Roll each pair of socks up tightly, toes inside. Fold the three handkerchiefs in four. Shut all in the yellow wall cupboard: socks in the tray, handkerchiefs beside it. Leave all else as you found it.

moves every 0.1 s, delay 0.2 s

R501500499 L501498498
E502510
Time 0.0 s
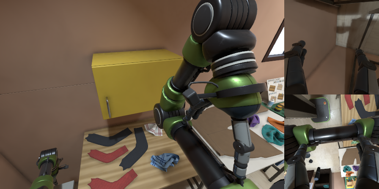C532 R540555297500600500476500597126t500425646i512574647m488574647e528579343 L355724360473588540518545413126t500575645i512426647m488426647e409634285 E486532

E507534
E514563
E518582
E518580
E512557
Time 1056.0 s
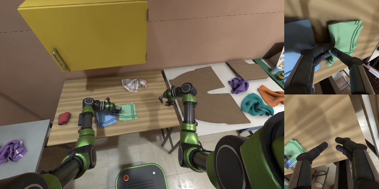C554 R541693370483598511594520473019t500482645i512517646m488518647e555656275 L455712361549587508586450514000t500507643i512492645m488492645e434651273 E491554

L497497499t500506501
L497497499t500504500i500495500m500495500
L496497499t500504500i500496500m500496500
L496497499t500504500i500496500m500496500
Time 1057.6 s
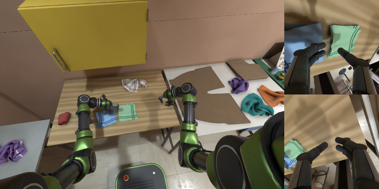C554 R541693370483598511594520473019t500482645i512517646m488518647e555656275 L449703361540591511589459520030t500524645i512477647m488477647e434653269 E491554

L510480506503490509500
L509480506504490509500
L509481505504491508500
L506486504
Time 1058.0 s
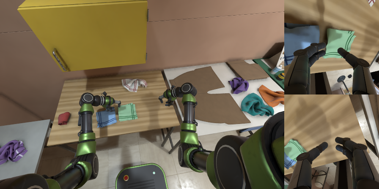C555 R541693369483598511594520473019t500482645i512517646m488518647e555655273 L452696362529594518590467529030t500524645i512477647m488477647e437654262 E491554

hold
L501497500
hold
hold
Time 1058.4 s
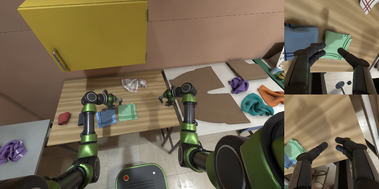C555 R541693369483598511594520473019t500482645i512517646m488518647e555655273 L454692363522595523590471534030t500524645i512477647m488477647e438655260 E491554

R498499504503501500500 L504500504501498500500
R497499509505502501500 L507500509503496500500
R495500514506503501500 L511500515504495500500
R494500517507504501500 L513499518506494499500
R492500520508505501500 L514499520506493499500
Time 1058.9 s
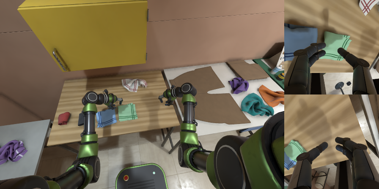C555 R540693370483598513594520472019t500482645i512517646m488518647e555655273 L455692365521595524589471535030t500524645i512477647m488477647e439655260 E491554

R491499521509505502500 L515499521507493499500
R491499523509505502500 L515499522507492499500
R491499524510505502500 L516499523507492499500
R490500525510506502500 L516500523508492498500
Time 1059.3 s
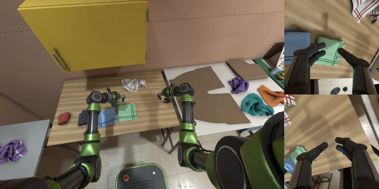C554 R538693378482596522592524470019t500482645i512517646m488518647e554656276 L459693373520593531586468540030t500524645i512477647m488477647e440655263 E491554

R489500525510506502500 L517500523508492498500
R489501526509506503500 L516500523506492498500
R489500527508505503500t500497500i500502500m500502500 L516501523504493498500
R488502527506505503500 L515502523503494498500
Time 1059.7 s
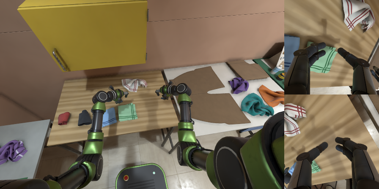C554 R535694387482593533590530467019t500482645i512517646m488518647e554656277 L464693381519590540582463545030t500524645i512477647m488477647e442655265 E491554

R488502527506505503500t500498500 L515503523503495498500
R488503527505505504500 L514504522502495498500
R487504526505505504500t500498500i500502500m500502500 L514505521502495498500
R487504525505505504500i500502500m500502500 L513506520502495498500
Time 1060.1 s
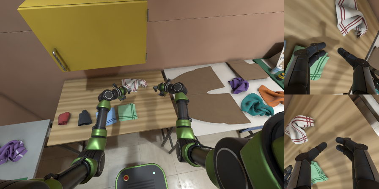C555 R531694395481589541586535464023t500479645i512519646m488519647e553654279 L470693388517588545577460549030t500524645i512477647m488477647e443652267 E491554

R488505524505505503500 L512506519502495498500
R489505523505504503500 L511507517502495498500
R489505521505504503500 L510506516502495498500
R490504519504504502500 L509506513
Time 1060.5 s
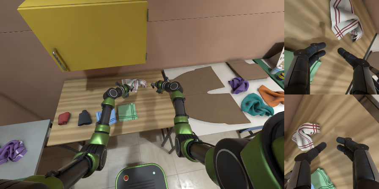C554 R527696406479586547583541461026t500478645i512521646m488521647e552653286 L474696397517586547573457553030t500524645i512477647m488477647e445651274 E491554

R491503517504503502500 L508505511501497499500
R494502511 L505503507501498499500
R496500505502501501500
hold
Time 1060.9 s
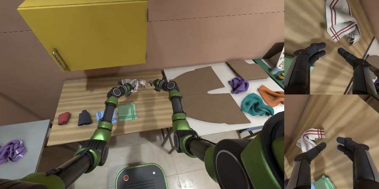C554 R524698413479583551580545460027t500477645i512521646m488521647e551651291 L477698402516586549570455555030t500524645i512477647m488477647e447649279 E491554

R499499499
hold
hold
B504500500
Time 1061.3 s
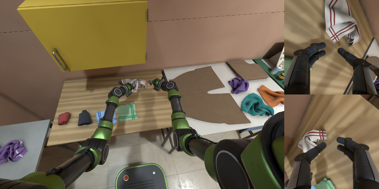C554 R523698414479582553579546460027t500477645i512521646m488521647e551650291 L478698403516585550569454556030t500524645i512477647m488477647e447649279 E491554

B513498499
B524497499
B530496499
B526497499
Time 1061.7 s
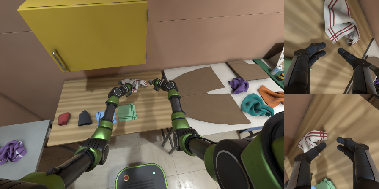C554 R523698416479582553579546460027t500477645i512521646m488521647e551650294 L478698404516585550569454556030t500524645i512477647m488477647e447649281 E491554

B515498499
hold
hold
hold
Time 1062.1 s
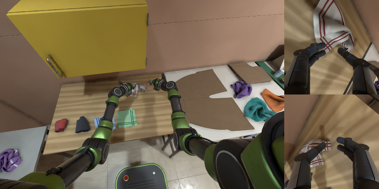C555 R523698411479583552579546459027t500477645i512521646m488521647e551649287 L478698400516586549569455556030t500524645i512477647m488477647e448647274 E491554

hold
hold
hold
hold
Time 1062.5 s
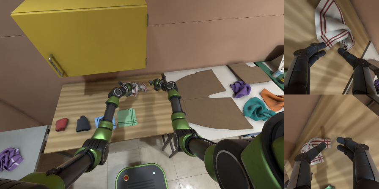C554 R522696412479582553579546460027t500477645i512521646m488521647e551649290 L477696400516585551569454556030t500524645i512477647m488477647e447647278 E491554

hold
hold
hold
hold
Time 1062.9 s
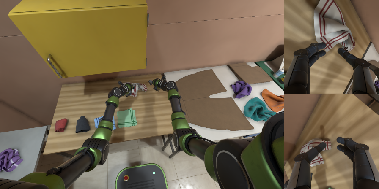C555 R523697410479582553579546460027t500477645i512521646m488521647e551649287 L478697399516585550569454556030t500524645i512477647m488477647e448647275 E491554

hold
R508497494499499499500 L504503503499499499500
R516494487498499498500 L508505506497498497500
R524492480497498497500 L512508509496497496500
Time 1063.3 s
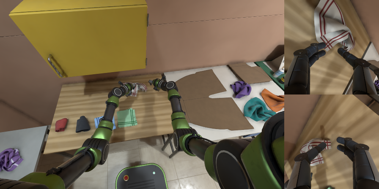C554 R522696412479582553579546460027t500477645i512521646m488521647e551648289 L477697400516585550569454556030t500524645i512477647m488477647e447647276 E491554

R528492478497498497500 L512511510495496495500
R531491477496498496500 L511514510494496495500
R531491476496498496500 L508516509494496495500
R531490476496498496500 L505516508495497496500
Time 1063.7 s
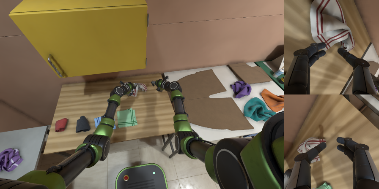C554 R529694406480584550581543460027t500477645i512521646m488521647e553650285 L480699402518586547565454560030t500524645i512477647m488477647e449644281 E491554

R530491476496498496500 L502516507
R529491478496498496500 L500516505498498499500
R525492481497498497500 L499515503
R517494487498499498500 L499511501
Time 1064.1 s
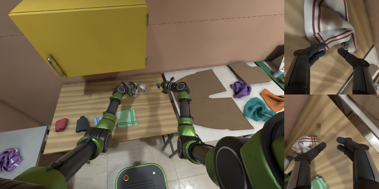C554 R539692399482587546584538461027t500477645i512521646m488521647e555652280 L483705406520588543561455565030t500524645i512477647m488477647e450640287 E491554

hold
hold
R500499498
hold
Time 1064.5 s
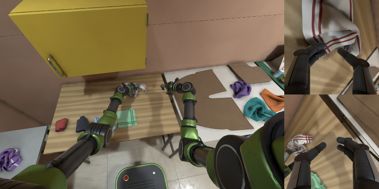C554 R546690394484589544585535461027t500477645i512521646m488521647e556653277 L483709407520589542560455566030t500524645i512477647m488477647e450637291 E491554

hold
hold
hold
L500498498
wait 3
L499498499
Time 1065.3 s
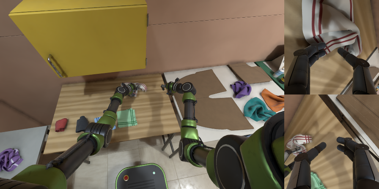C554 R546690394484589543585534461027t500477645i512521646m488521647e556653277 L483709407520589542560455566030t500524645i512477647m488477647e450637291 E491554

L499499499
L499500499
L499502499
L500502498
L500503498
L500503498
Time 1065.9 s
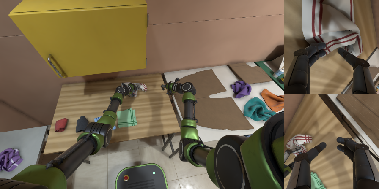C554 R546690394484589543585534461027t500477645i512521646m488521647e556653277 L483710407520589542560455566030t500524645i512477647m488477647e450637291 E491554

L501503496
L503503493
L505504489m500498501
L506504487m500496501
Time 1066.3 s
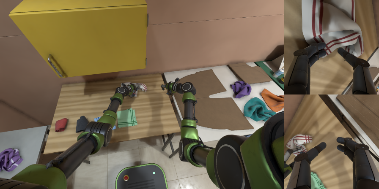C554 R546690394484589543585534461027t500477645i512521646m488521647e556653277 L483711407520589542560455566029t500524645i512477647m488479646e450636292 E491554

L507503486m500494502
L507502485m500493502
L508502484m500492502
L509502484m500491502
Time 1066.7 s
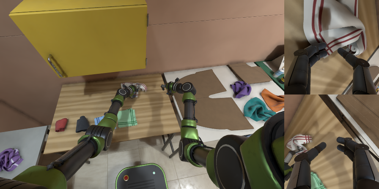C554 R546690394484589543585534461027t500477645i512521646m488521647e556653278 L485711404520589542560455566027t500524645i512478646m488482645e451639289 E491554

L509502483i500498500m500490503
L509502483m500489503
L509502482i500498500m500489503
L510503482m500488503
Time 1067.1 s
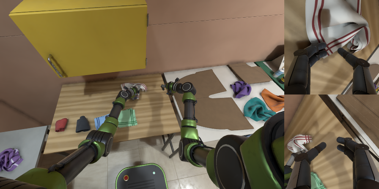C554 R546690394484589543585534461027t500477645i512521646m488521647e556653278 L487711399520589542560455566028t500524645i512478646m488481645e451642284 E491554

L510503481m500487503
L510503481i500500501
L510503480m500486504
L511503481
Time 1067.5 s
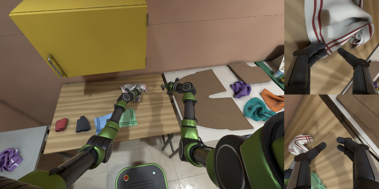C554 R546690394484589543585534461027t500477645i512521646m488521647e556653278 L491711395520588542560455566029t500524645i512477646m488480645e452645279 E491554

L511503480m500486504
L511503481i500500499m500486503
L510503480m500486503
L510503481m500485503
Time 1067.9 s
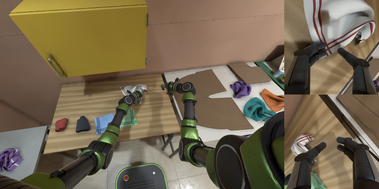C554 R546690394484589543585534461027t500477645i512521646m488521647e556653278 L494711389520588542560455566030t500524645i512477647m488479646e452648273 E491554

L510503481
L510503481
L510503481m500486503
L510503482
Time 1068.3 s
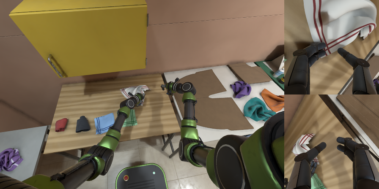C554 R546690394484589543585534461027t500477645i512521646m488521647e556653278 L497711384520588542560455566030t500524645i512477646m488477646e452650268 E491554

L509503483
L509503483m500487503
L509503483
L508503484
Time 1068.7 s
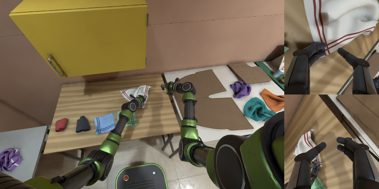C554 R546690394484589543585534461027t500477645i512521646m488521647e556653278 L500710379520588542560455566031t500524645i512477646m488476647e452651264 E491554

L508503484
L508503486m500488502
L507503486m500489502
L506503488
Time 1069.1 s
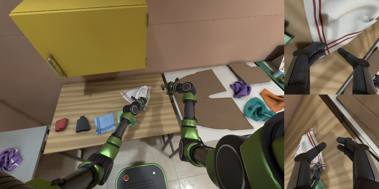C554 R546690394484589543585534461027t500477645i512521646m488521647e556653278 L503710375520589542560455566031t500524645i512477646m488475647e452652260 E491554

Lm500490502
L502503494m500490502
Lm500491502
hold
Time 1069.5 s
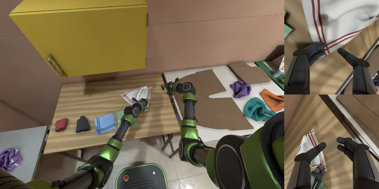C554 R546690394484589543585534461027t500477645i512521646m488521647e556653278 L505710372520589542560455566031t500524645i512477646m488475647e452653258 E491554

hold
L500494498m500492502
L500489497500501500500
L500484498499502501500m500493501
L500483498496503503500m500502499
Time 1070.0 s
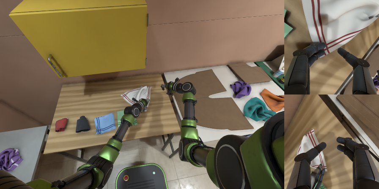C554 R546690394484589543585534461027t500477645i512521646m488521647e556653278 L505710372520589542560455566033t500524645i512477646m488472648e452653257 E491554

L499483499493505505500m500507498
L498484498490507507500m500508498
L497485498488508508500
L496486496487508509500
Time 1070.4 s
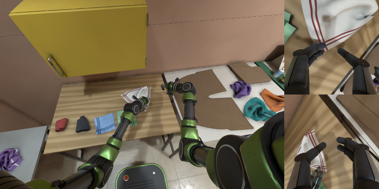C554 R546690394484589543585534461027t500477645i512521646m488521647e556653278 L505705371518591537564461566032t500524645i512477646m488473648e452653258 E491554

L495488495487508509500
L494490494487508509500
L494493495488507508500
L494495495489506507500
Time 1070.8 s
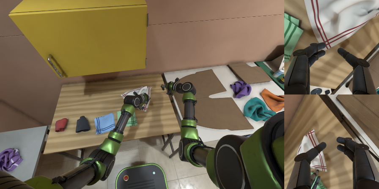C554 R546690394484589543585534461027t500477645i512521646m488521647e556653278 L504701370511597522573477564031t500524645i512477646m488476647e454651264 E491554

L496497496493504504500
hold
hold
hold
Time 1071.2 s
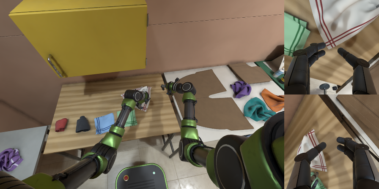C554 R546690394484589543585534461027t500477645i512521646m488521647e556653278 L502699368506599511579489561031t500524645i512477646m488476647e455649270 E491554

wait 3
L499500499
hold
L499500499
hold
hold
L499505501498504501500
L499512502497507502500
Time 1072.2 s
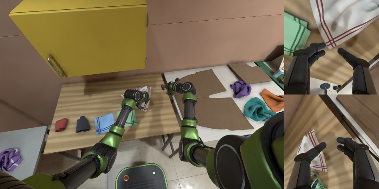C554 R546690394484589543585534461027t500477645i512521646m488521647e556653278 L502700368506599510579490561031t500524645i512477646m488476647e455648270 E491554

L499518504496511503500
L500521504495512504500
L500522503495513504500
L500522501495512503500
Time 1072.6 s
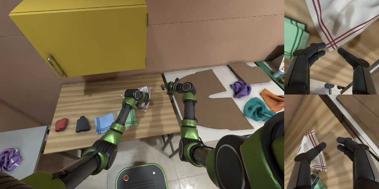C554 R546690394484589543585534461027t500477645i512521646m488521647e556653278 L502704369504600506584494554031t500524645i512477646m488476647e456647273 E491554

L499521500497508502500
L499519499498504501500
L499513499
hold
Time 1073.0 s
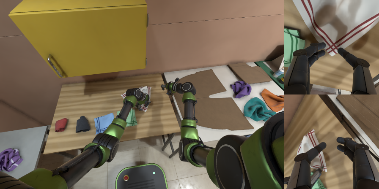C554 R546690394484589543585534461027t500477645i512521646m488521647e556653277 L502711370500600501590499544031t500524645i512477646m488476647e458643280 E491554

hold
Li500500501
hold
Lm500501500
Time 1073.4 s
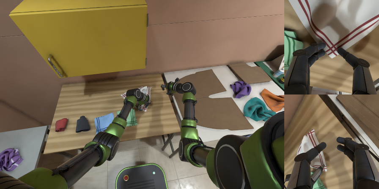C554 R546690394484589543585534461027t500477645i512521646m488521647e556653278 L502713370500600501590499543030t500524645i512477646m488477647e458643281 E491554

hold
Lt500501501
L499502499i500500501
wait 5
Lt500497500i500502500m500502500
Lt500493498i500506499m500505499
Lt500488496i500509497m500508497
L499502498i500508498m500508498
Lt500491497i500507498m500507498
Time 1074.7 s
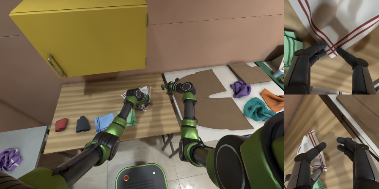C554 R546690394484589543585534461027t500477645i512521646m488521647e556653278 L502713370500600500590500543023t500520645i512480646m488480646e458642281 E491554

L500500499
L500501499t500498500i500503500m500502500
L500502499t500502502i500500501m500500501
L500503499t500504503i500498502m500498502
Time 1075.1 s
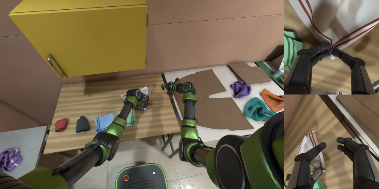C554 R546690394484589543585534461027t500477645i512521646m488521647e556653278 L502714370500600500590500543005t500510641i512488644m488488644e458642281 E491554

L500504499
Lt500504502
L499504498i500498502m500498501
L499503498t500504502
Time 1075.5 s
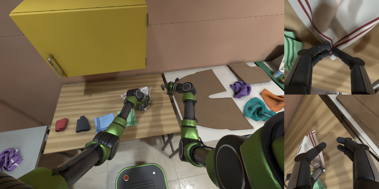C554 R546690394484589543585534461027t500477645i512521646m488521647e556653278 L502714370500600501590500543006t500511643i512488644m488487645e459642282 E491554

Lt500505502i500497502m500497501
L500503499t500503501i500498501m500498501
Lt500498500i500501500m500502500
Lt500494498i500504499m500506499
Lt500493497i500506498m500507498
L500502498t500493497m500507498
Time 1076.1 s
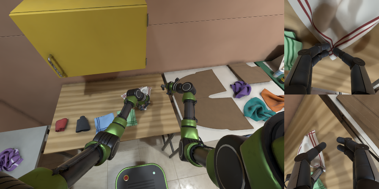C554 R546690394484589543585534461027t500477645i512521646m488521647e556653278 L502713370500600500590500543008t500512643i512487645m488486645e459642282 E491554

L500501499i500504500
L500501499i500503500
L500502499t500497500m500503500
hold
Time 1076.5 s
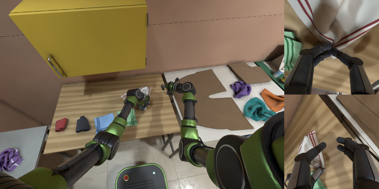C554 R546690394484589543585534461027t500477645i512521646m488521647e556653278 L502714370500600500590500543000t500505641i512493643m488492643e459642282 E491554

Li500502500m500504499
Lt500496499
Li500503500m500505499
L500503499
hold
L500503499t500495498i500503499m500506498
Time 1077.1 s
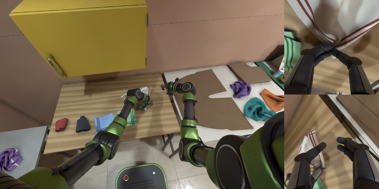C554 R546690394484589543585534461027t500477645i512521646m488521647e556653278 L502714371500600500590500543000t500504642i512495644m488492644e459642282 E491554

hold
L500502499
Li500503499
hold
L500502498
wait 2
L502498497
R500498498 L505493496
L508488495
R501497497 L509483495m500506498
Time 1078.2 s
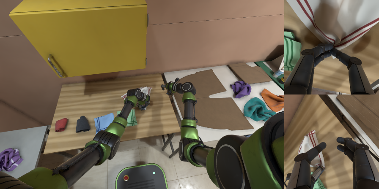C554 R546690394484589543585534461027t500477645i512521646m488521647e556653278 L503714370500600500590500543000t500504642i512495644m488492644e459642282 E491554

L510483493
R502498497500499500500 L512483493
R503499498 L514484491501500500500i500504499
R505499498500498499500 L517485490
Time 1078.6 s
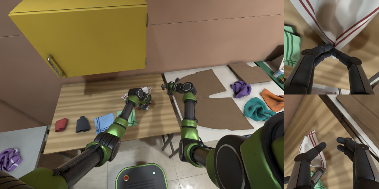C554 R546689393484589543585534461027t500477645i512521646m488521647e556653277 L506709369500600500590500543000t500504642i512495644m488493645e460643280 E491554

R507499498 L520486488502500500500m500506498
R509499497500498499500 L522486488502500500500
R510500497500498499500 L522486486502500500500t500494498
R510500497500498499500 L521486485502500500500
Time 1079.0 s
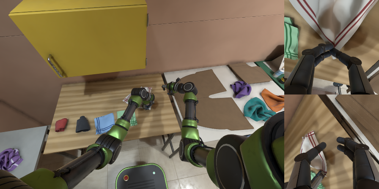C554 R548689393484589543586534462027t500477645i512521646m488521647e556653277 L511705366500600501590499543000t500504642i512495644m488493645e461644278 E491554

R508500497500498499500 L517485483502500500500m500507498
R506500496500498499500 L513485482502500500500t500494497i500504498
R504499496500498499500 L508483481503500500500i500505498
R502499496499498499500 L503482479503499500500m500508497
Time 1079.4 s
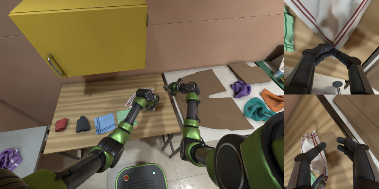C554 R551690392484589542587533464027t500477645i512521646m488521647e557652278 L518700362500600504590499543000t500503643i512495644m488493645e463645274 E491554

R500499496 L500481477504499500500t500493497
R499499496498499499500 L498480476504498500500
R499499495 L496480476504498500500
R499498495498498499500 L495480476503498501500
